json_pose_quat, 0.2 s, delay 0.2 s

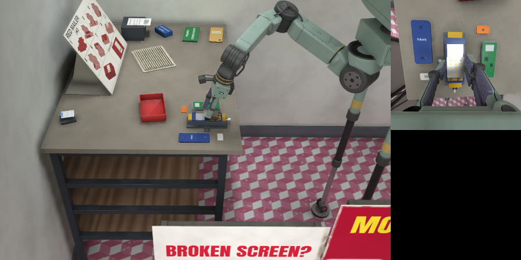R 780 -14 70, 28 -12 -95, -14 -99 8, 40. Base. Camera 1027 1230 1034, -12 -76 -64, -99 14 1
{"arm": {"position": [0.780, -0.014, 0.070], "rotation": [0.053, 0.986, -0.065, 0.146], "gripper": 0.040}, "base": [0.000, 0.000, 0.000]}

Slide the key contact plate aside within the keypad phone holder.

{"arm": {"position": [0.815, -0.019, 0.059], "rotation": [0.053, 0.986, -0.065, 0.147], "gripper": 0.039}}
